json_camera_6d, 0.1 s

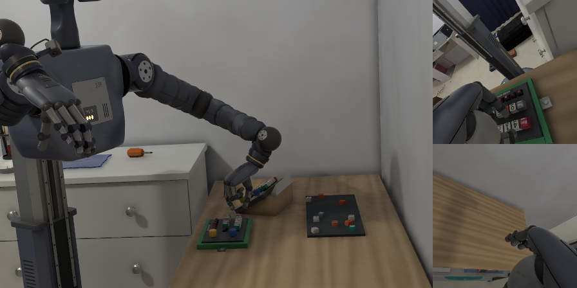R -269 4 1205, 7 98 21, 85 5 -53, 96, tips 15 -12 123, 21 106 124, 4 106 125, -13 107 122, -28 104 102. L 66 184 2023, 9 98 19, 99 -11 12, 11, tips 15 -28 124, 15 -64 126, 7 -43 74, -10 -40 66, -21 -39 60. Base. Camera 675, -7 -98 -21
{"right": {"position": [-0.269, 0.004, 1.205], "rotation": [0.522, -0.216, 0.825, 0.849, 0.047, -0.526], "gripper": 0.096, "thumb": [0.015, -0.012, 0.123], "index": [0.021, 0.106, 0.124], "middle": [0.004, 0.106, 0.125], "ring": [-0.013, 0.107, 0.122], "little": [-0.028, 0.104, 0.102]}, "left": {"position": [0.066, 0.184, 2.023], "rotation": [-0.141, -0.181, 0.973, 0.986, -0.110, 0.123], "gripper": 0.011, "thumb": [0.015, -0.028, 0.124], "index": [0.015, -0.064, 0.126], "middle": [0.007, -0.043, 0.074], "ring": [-0.010, -0.040, 0.066], "little": [-0.021, -0.039, 0.060]}, "base": [0.000, 0.000, 0.000]}

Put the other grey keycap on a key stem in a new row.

{"right": {"position": [-0.268, 0.004, 1.205], "rotation": [0.522, -0.214, 0.825, 0.850, 0.048, -0.525], "gripper": 0.096, "thumb": [0.015, -0.012, 0.123], "index": [0.021, 0.106, 0.124], "middle": [0.004, 0.106, 0.125], "ring": [-0.013, 0.107, 0.122], "little": [-0.028, 0.104, 0.102]}, "left": {"position": [0.122, 0.182, 2.020], "rotation": [-0.339, -0.104, 0.935, 0.935, -0.148, 0.322], "gripper": 0.011, "thumb": [0.015, -0.028, 0.125], "index": [0.015, -0.065, 0.125], "middle": [0.007, -0.043, 0.075], "ring": [-0.011, -0.040, 0.066], "little": [-0.022, -0.039, 0.060]}, "base": [0.000, 0.000, 0.000]}
